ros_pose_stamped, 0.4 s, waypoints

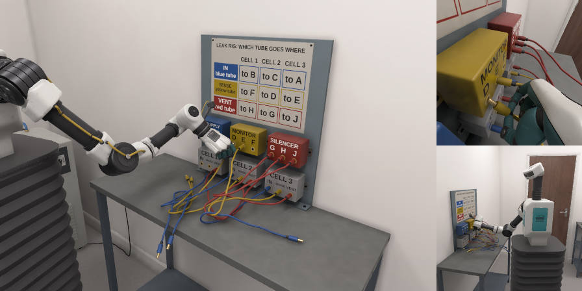R 521 -565 151, 48 -13 -87, -31 -95 -3, 0, tips 18 37 106, 20 56 108, 7 45 63, -10 43 56, -22 42 51. Base. Camera -557 -994 636, 86 37 -36, 40 -91 1
pose: {position: {x: 0.5215, y: -0.5655, z: 0.1511}, orientation: {x: 0.953, y: -0.155, z: 0.257, w: 0.026}}
gripper: {position: 0.0000}
thumb: {thumb_x: 0.0179, thumb_y: 0.0372, thumb_z: 0.1059}
index: {index_x: 0.0199, index_y: 0.0559, index_z: 0.1076}
middle: {middle_x: 0.0066, middle_y: 0.0446, middle_z: 0.0626}
ring: {ring_x: -0.0103, ring_y: 0.0431, ring_z: 0.0563}
little: {little_x: -0.0219, little_y: 0.0416, little_z: 0.0511}
base: {forward: 0.0000, left: 0.0000, turn_left: 0.000}

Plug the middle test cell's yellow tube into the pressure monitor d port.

pose: {position: {x: 0.5189, y: -0.5655, z: 0.1629}, orientation: {x: 0.977, y: -0.148, z: 0.153, w: 0.012}}
thumb: {thumb_x: 0.0187, thumb_y: 0.0452, thumb_z: 0.1018}
index: {index_x: 0.0207, index_y: 0.0478, index_z: 0.1033}
middle: {middle_x: 0.0066, middle_y: 0.0448, middle_z: 0.0632}
ring: {ring_x: -0.0104, ring_y: 0.0434, ring_z: 0.0562}
little: {little_x: -0.0214, little_y: 0.0413, little_z: 0.0510}
